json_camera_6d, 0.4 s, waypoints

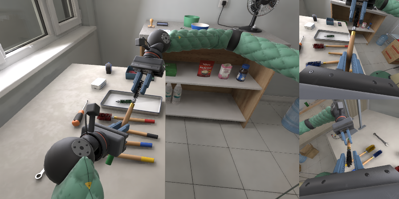R -38 -33 563, -35 89 -30, -89 -22 39, 24. L -85 85 515, 33 -16 93, 92 26 -28, 17. Camera 577, 4 -81 -59
{"right": {"position": [-0.038, -0.033, 0.563], "rotation": [-0.280, -0.404, -0.871, -0.894, -0.220, 0.389], "gripper": 0.024}, "left": {"position": [-0.085, 0.085, 0.515], "rotation": [0.194, -0.954, -0.229, 0.925, 0.256, -0.282], "gripper": 0.017}}

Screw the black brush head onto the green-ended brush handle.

{"right": {"position": [-0.037, -0.033, 0.563], "rotation": [0.573, -0.051, -0.818, -0.742, -0.456, -0.491], "gripper": 0.024}, "left": {"position": [-0.085, 0.085, 0.515], "rotation": [0.194, -0.953, -0.231, 0.924, 0.256, -0.282], "gripper": 0.000}}
